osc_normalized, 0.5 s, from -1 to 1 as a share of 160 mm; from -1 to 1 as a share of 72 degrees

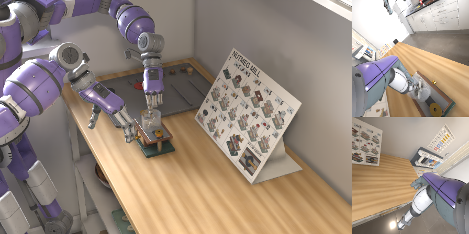R 457 -154 315, 0 0 -100, 100 0 0, 96, tips 15 -12 123, 21 106 124, 4 106 125, -13 107 122. L 395 237 139, 2 -4 -100, -47 88 -4, 0, tips 16 -36 124, 16 -54 126, 6 -45 63, -10 -43 56. Base. Camera 1050 -1220 1120, -31 79 -54, 93 36 0

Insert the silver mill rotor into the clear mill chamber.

[0.000, 0.000, 0.000, 0.000, 0.000, 0.000, -1.00, 0.000, 0.000, 0.000, 0.000, 0.000, 0.000, 0.000, 0.000, 0.000, 0.000, 0.000, 0.000, 0.000, 0.000, -0.033, 0.000, 0.000, 0.000, 1.00, 0.000, 0.000, 0.000, 0.000, 0.000, 0.000, 0.000, 0.000, 0.000, 0.000, 0.000, 0.000, 0.000, 0.000, 0.000]
